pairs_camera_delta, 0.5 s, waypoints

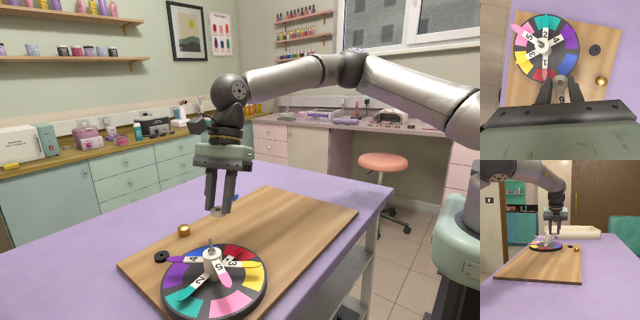R -43 90 518, -10 99 -2, -89 -8 46, 28. Camera 351, -6 -95 -30

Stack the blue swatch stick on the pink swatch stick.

position x=-5 y=+4 z=-55 rotation rx=-2.6 ry=-36.9 rz=-11.6 grip=-9
